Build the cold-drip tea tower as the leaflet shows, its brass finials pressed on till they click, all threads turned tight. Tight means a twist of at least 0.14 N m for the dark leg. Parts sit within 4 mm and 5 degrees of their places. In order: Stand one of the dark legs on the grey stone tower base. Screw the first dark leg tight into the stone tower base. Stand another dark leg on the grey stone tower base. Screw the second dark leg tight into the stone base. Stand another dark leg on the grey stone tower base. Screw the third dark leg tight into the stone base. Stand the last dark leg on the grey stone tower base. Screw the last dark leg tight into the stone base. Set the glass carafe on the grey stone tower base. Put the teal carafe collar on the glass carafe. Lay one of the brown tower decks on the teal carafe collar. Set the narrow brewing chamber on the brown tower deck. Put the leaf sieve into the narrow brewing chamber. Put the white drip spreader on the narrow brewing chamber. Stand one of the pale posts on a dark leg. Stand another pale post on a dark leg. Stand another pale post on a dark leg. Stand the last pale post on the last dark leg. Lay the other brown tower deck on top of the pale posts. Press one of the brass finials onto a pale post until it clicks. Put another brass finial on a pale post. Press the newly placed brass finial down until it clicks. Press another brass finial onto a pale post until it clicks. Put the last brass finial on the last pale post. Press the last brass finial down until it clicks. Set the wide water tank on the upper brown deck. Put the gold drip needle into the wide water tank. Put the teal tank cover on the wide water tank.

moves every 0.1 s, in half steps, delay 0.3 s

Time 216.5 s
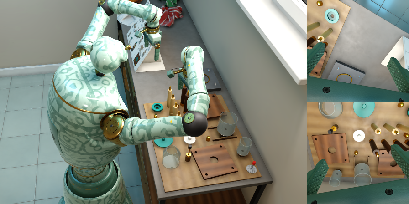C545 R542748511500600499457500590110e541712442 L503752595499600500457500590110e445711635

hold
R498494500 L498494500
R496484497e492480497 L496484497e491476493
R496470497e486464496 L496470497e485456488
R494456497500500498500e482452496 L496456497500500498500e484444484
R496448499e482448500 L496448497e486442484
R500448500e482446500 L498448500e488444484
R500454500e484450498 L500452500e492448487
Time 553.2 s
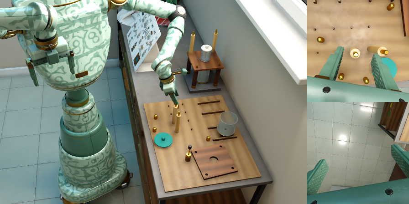C545 R425677456500600499584501553110e354633466 L535784544539592497491500400049e532704610

L499522504
L501540504
L500552502
L499560502500502500500
L498562500
L500554500
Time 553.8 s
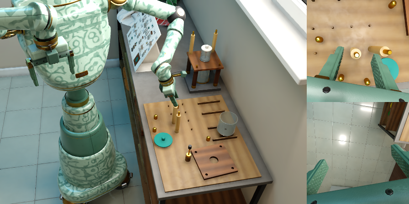C545 R425677456500600499584501553110e354633466 L536790544539592497491500400049e531708609

L500542500
L498530500
L499522502
hold
L500502500
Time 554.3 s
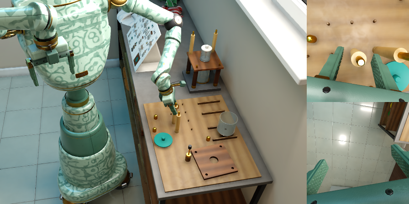C545 R425677456500600499584501553110e354633466 L536804545539592497491500400049e528714606

hold
L500500500500500500461
hold
hold
hold
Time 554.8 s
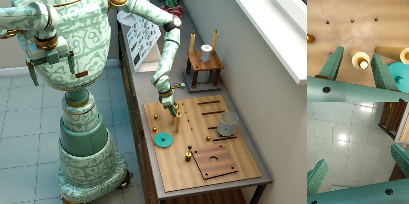C545 R425677456500600499584501553110e354633466 L536806545539592496491500400044e528715605

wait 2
L500486502
L503470503500498500500
L511444514500494498500
L521428528500488500500
L541426552500478500500
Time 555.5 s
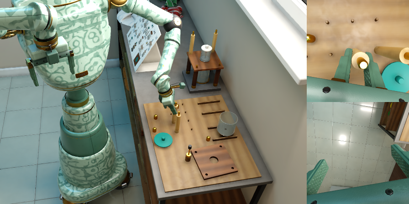C545 R425677456500600499584501553110e354633466 L536803545539592497491500400021e529713606

L556436571500468500500
L564444581500464500500
L565446585500464500500
L565446585500464500500
L563448584500464502500
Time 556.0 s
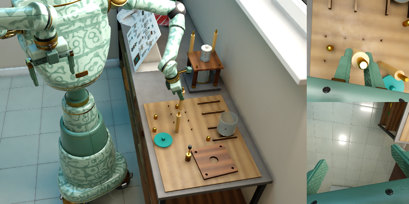C545 R425677456500600499584501553110e354633466 L547786559539592504512499401021e532699618

L565448583500464502500
L565448583500464500500
L565446583500464500500
L563446584502464500500
L563448584502464500500
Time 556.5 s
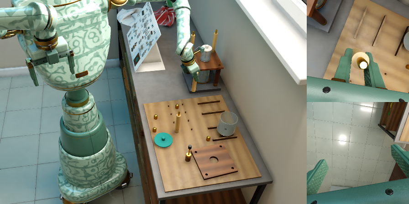C545 R425677456500600499584501553110e354633466 L564773580535592516543499410021e531683631

L565450585500464500500
L568458587500464500500
L569470584500464500500
L571482574502470500500
L570490562502476500500
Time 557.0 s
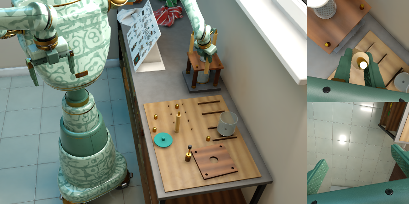C545 R425677456500600499584501553110e354633466 L579761600529592526567500426021e528674636

L557498540501484498500
L538498522
L516498508500498498500
hold
L498500500
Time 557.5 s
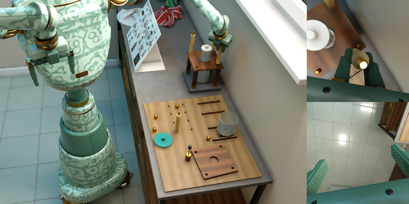C545 R425677456500600499584501553110e354634466 L597758615522592532582500443021e530677634

hold
L500500500
L500500500
L500502502
L503504503
L503504505502500500500
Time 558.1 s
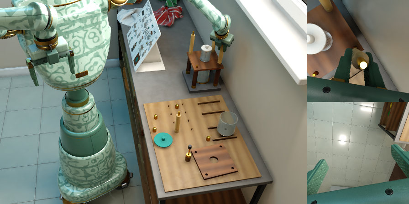C545 R425677456500600499584501553110e354633466 L597758616522592531582499443021e530677634

L503504505
L503504505
L503504505
L503506505
L501508504
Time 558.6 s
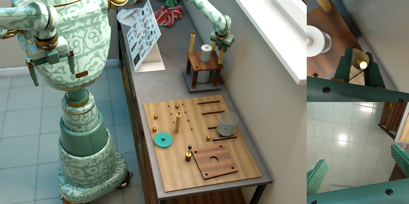C545 R425677456500600499584501553110e354633466 L598759617522592532582500443021e530678633

L500508502
L498508500
L498510500
L500510500
L500510500
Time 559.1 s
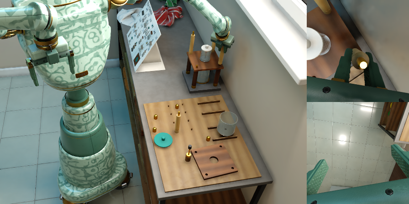C545 R425677456500600499584501553110e354633466 L599761618522592532582500443021e530679633

L500510500
L498510500
L498508500
L500508500
L500498500
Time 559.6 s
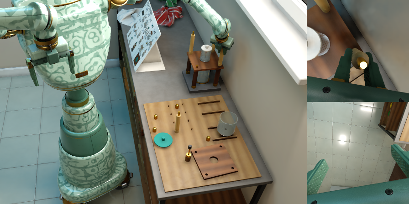C545 R425677456500600499584501553110e354633466 L599764618522592532582500443021e531680632

hold
hold
hold
hold
hold
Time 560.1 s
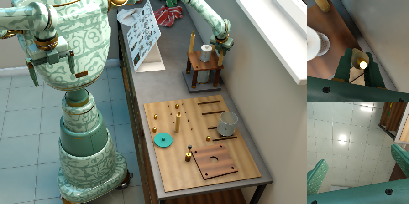C545 R425677456500600499584501553110e354633466 L599765618522592532582500443021e531681632

L498500500500500500519
L500500500
hold
hold
hold
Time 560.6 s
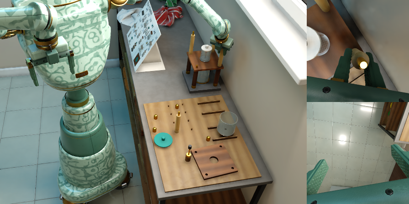C545 R425677456500600499584501553110e354633466 L599765618522592532582500443040e531681632

hold
L492494492
L482486477
L472476459
L463472447
L465482455500500502500
L471500466499502502500
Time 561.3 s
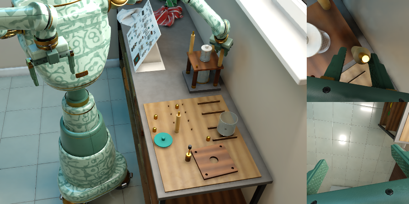C545 R425677456500600499584501553110e354633466 L597764616522592532582500443040e530680632

L463514457495502505500
L450522438493504506503
L440526420492506508500
L438528410490506509505
L437528406488506509500
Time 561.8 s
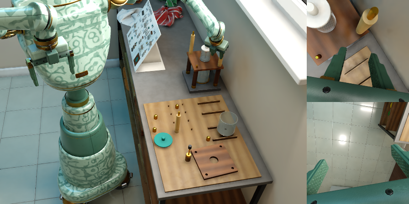C545 R425677456499600499584501553110e354633466 L587762602521593530582500442040e530679632

L439528406488506509500
L439528406488506509500
L439528406488506509505
L437528406490508509500
L437528406490508509500
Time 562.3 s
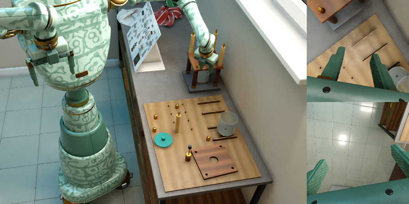C545 R425677456500600499584501553110e354633466 L571769579516597520578500438045e533687626

L436530404490506509500
L438528404488506511500
L436528404488506511500e501540442
L439526408490506509500
L442526413490506509500
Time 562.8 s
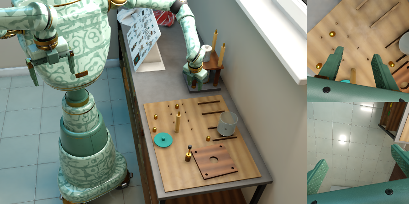C545 R425677456500600499584501553110e354633466 L555777554509599510574501433050e534699613

L447522422492506508500
L462516443493504506500
L475508465495502503500
L489504486
hold
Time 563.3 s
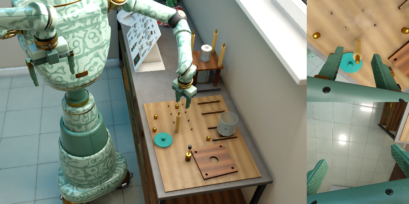C545 R425677456500600499584501553110e354634466 L540783532501600502571501429050e532708599

hold
hold
L500508500
L502520501
L502540501
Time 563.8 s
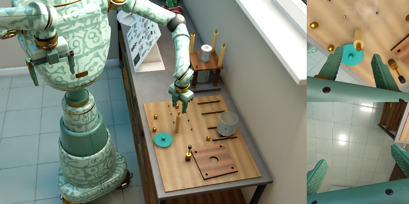C545 R425677456500600499584501554110e354634466 L538784529500600500570501429050e532709598

L502554501
L500562502
L500560502
L498554500
L498544500
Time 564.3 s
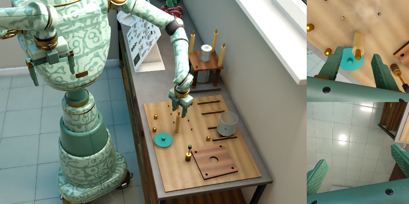C545 R425677456500600499584501553110e354634466 L538795529499600501571501429050e529714596

L500532502
L500522500
L500510500
hold
hold
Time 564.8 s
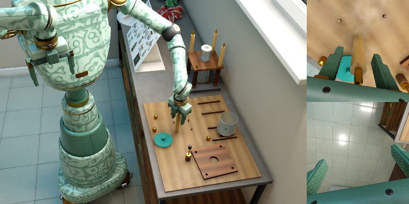C545 R425677456500600499584501553110e354634466 L538806529499600501570501429050e526719593

L500498502500500500460
hold
hold
hold
hold
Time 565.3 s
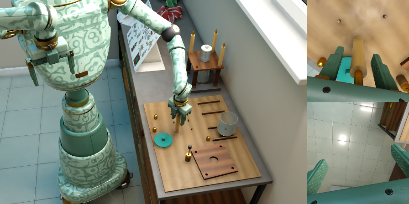C545 R425677456500600499584501553110e354634466 L538806529500600501570501429021e526719593

hold
L500488500
L500474502
L505450511500496500500
L508432527500492500500
L516428552500482500500
L526436574500474502500
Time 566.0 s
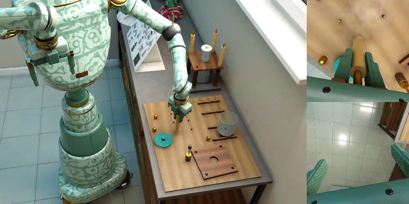C545 R425677456500600499584501553110e354634466 L538803530500600500571501429021e526718594

L531444589500470502500
L532448593500468502500
L530450594500468502500
L532450593500468502500
L533450595500468500500
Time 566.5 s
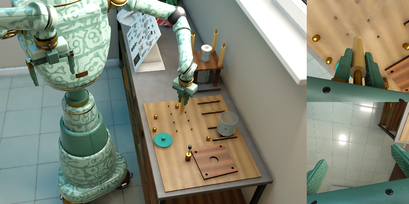C545 R425677456500600499584501554110e354634466 L545785548500600500585500447021e532702614

L533450595500468500500
L532450593500468502500
L532450591500468502500
L532448591500468500500
L530448594502468500500
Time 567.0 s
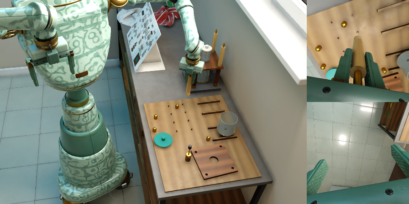C545 R425677456500600499584501553110e354634466 L554772572500600500596500473021e531682631

L530452594502468501500
L532456591500468502500
L531468587500470500500
L529482579500474500500e480474519
L520496559500480500500
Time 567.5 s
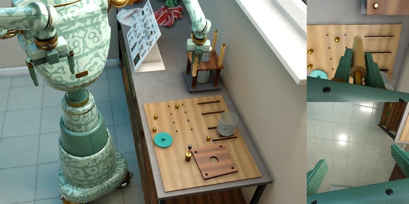C545 R425677456500600499584501553110e354634466 L562760596499600500600501502021e524663641

L513504536500488500500
L504504518502494500500
hold
hold
hold
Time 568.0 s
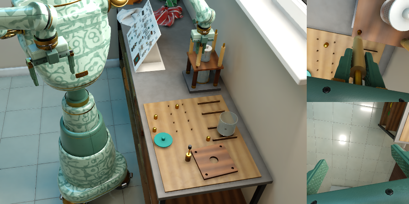C545 R425677456500600499584501553110e354634466 L567758609499600500598501517021e521659643

L500500500
L500502502
L499502502
L497504503
L497504505
L497504507
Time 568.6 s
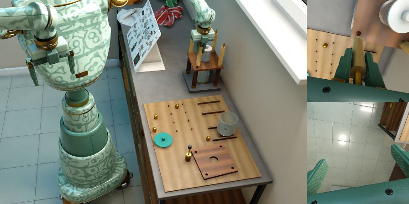C545 R425677456500600499584501553110e354634466 L567759609499600500598501518021e521659643

L498504509
L498506509
L497506507
L497508503
L498508500
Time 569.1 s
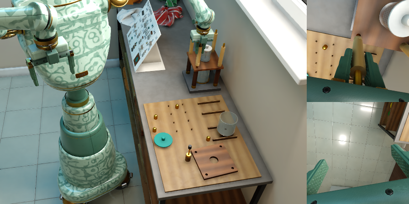C545 R425677456500600499584501553110e354634466 L566760611499600500598501518021e521659643

L500510500
L500510500
L500510500
L500510500
L500510500
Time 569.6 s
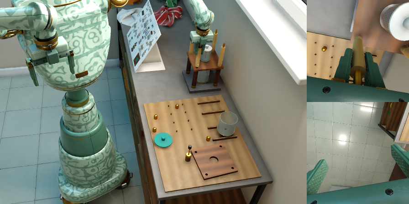C545 R425677456500600499584501554110e354634466 L566763611499600501598501517021e522660643

L498510500
L500508500
L500508500
L500500500
hold
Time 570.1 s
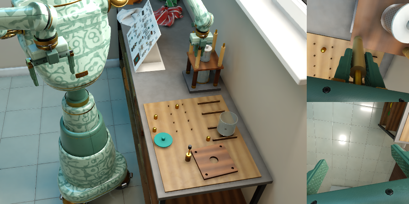C545 R425677456500600499584501553110e354634466 L566765611499600500598501518021e523662642

hold
hold
hold
hold
L500500500500500500519
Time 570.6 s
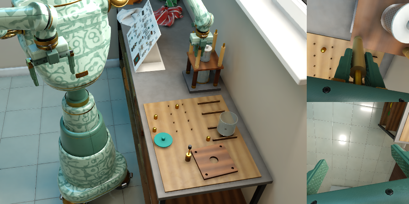C545 R425677456500600499584501553110e354634466 L566765611499600500598501517021e523662642

hold
hold
hold
hold
hold
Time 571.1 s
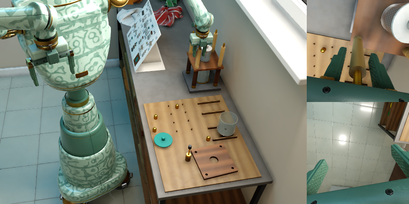C545 R425677456500600499584501553110e354634466 L566765611499600500598501517040e523662642

L498488500
L498472500
L500448500
L500428500
L498418500
L498420500
L500438502
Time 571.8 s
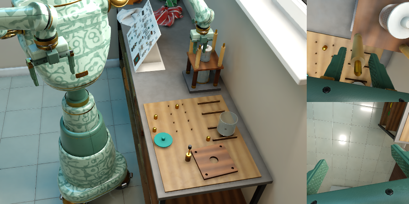C545 R425677456500600499584501553110e354634466 L566756611500600500598500518040e520656644

L500462500
L500482500
hold
hold
hold
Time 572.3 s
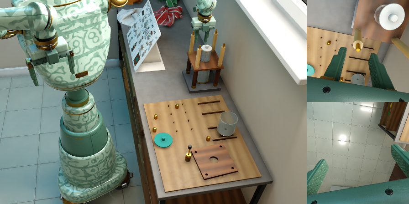C545 R425677456500600499584501553110e354634466 L566742611500600500598500517040e515649646

B501500500
B503499500
B506497500
B510496500
B513495500
L500500498 B516494500
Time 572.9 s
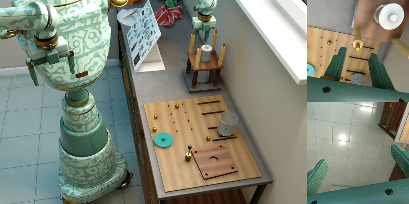C545 R425677456500600499584501553110e354634465 L566742611499600500598501517040e516649645

B519492500
B522491500
B525490500
B528489500
B530488500
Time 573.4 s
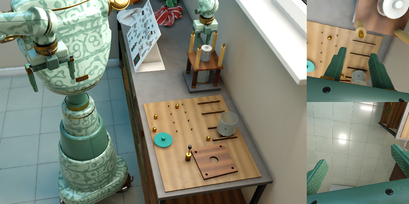C545 R427677447500600499584501553110e356634456 L568742602499600500598501517040e517649636

B531487500
B532487500
B533487500
B534487500
B534486500
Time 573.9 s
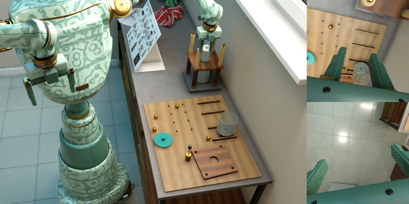C545 R430677431500600499584501553110e359634439 L571742586499600500598501517040e520649619

B535486500
B534486500
B534487500
B532487500
B531488500
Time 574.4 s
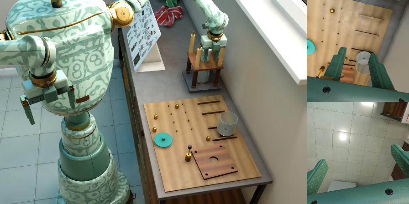C545 R433677412500600499584501553110e362634420 L574742567499600500598500517040e524649600

B529488500
B527489500
B525490501
B522491500
B519492500
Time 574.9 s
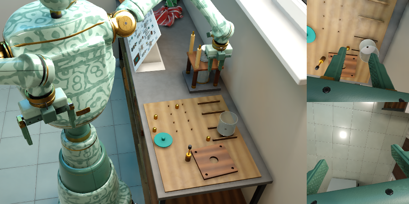C545 R436677395500600499584501553110e365634404 L577742550499600500598501517040e527649584

B516494500
B514495500
B510496500
B506497500
hold
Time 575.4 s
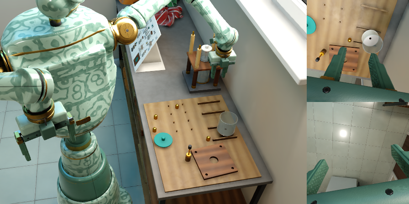C545 R438677384500600499584501554110e367634394 L579742539499600501598500518040e529649573

hold
hold
hold
hold
hold
